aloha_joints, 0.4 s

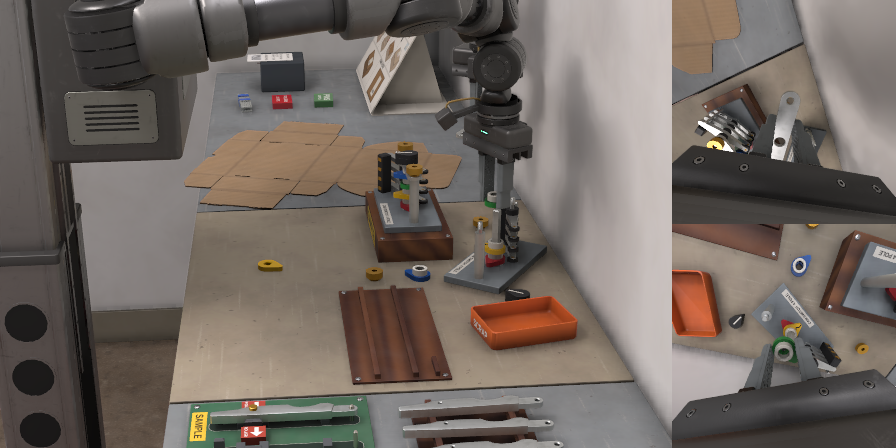R joints 97 -6 -114 63 -70 18 134, 588 -9 133, 0 0 -100, -45 89 0, 30. L joints 110 18 -128 79 -63 24 24, 615 231 186, 0 0 -100, 81 -58 0, 23. Torso joints 760. Base. Camera 264 -1599 730, 5 93 -37, 100 -6 -2
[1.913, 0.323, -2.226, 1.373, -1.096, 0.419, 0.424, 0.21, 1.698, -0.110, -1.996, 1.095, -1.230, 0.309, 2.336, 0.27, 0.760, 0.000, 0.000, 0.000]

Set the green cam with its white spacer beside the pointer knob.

[1.914, 0.324, -2.226, 1.373, -1.097, 0.421, 0.424, 0.12, 1.704, 0.098, -1.939, 1.398, -1.242, 0.193, 2.412, 0.22, 0.760, 0.000, 0.000, 0.000]
